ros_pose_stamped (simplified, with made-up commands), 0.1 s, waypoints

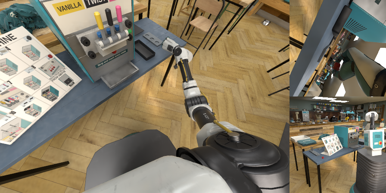R 741 -447 800, 87 -45 -17, 47 88 3, 14, tips 16 26 124, 16 64 125, 7 45 63, -10 42 56, -22 42 51. Base. Head -20 52. Camera 161 -30 1245, 40 -21 -89, -33 -94 7
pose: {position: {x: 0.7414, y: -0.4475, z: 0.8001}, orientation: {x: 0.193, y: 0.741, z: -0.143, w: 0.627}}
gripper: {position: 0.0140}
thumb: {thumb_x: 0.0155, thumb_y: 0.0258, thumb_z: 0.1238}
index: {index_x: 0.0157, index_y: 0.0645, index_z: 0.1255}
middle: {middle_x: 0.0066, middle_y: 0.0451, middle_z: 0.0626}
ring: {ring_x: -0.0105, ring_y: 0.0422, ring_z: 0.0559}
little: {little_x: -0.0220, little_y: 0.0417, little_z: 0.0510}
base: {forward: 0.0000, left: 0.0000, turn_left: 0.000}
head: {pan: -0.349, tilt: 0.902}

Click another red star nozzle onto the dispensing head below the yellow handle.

pose: {position: {x: 0.7172, y: -0.3834, z: 0.8124}, orientation: {x: 0.147, y: 0.724, z: -0.104, w: 0.666}}
gripper: {position: 0.0002}
thumb: {thumb_x: 0.0164, thumb_y: 0.0360, thumb_z: 0.1215}
index: {index_x: 0.0171, index_y: 0.0543, index_z: 0.1220}
middle: {middle_x: 0.0066, middle_y: 0.0446, middle_z: 0.0629}
ring: {ring_x: -0.0107, ring_y: 0.0425, ring_z: 0.0556}
little: {little_x: -0.0213, little_y: 0.0408, little_z: 0.0517}
base: {forward: -0.0001, left: 0.0000, turn_left: 0.000}
head: {pan: -0.360, tilt: 0.901}
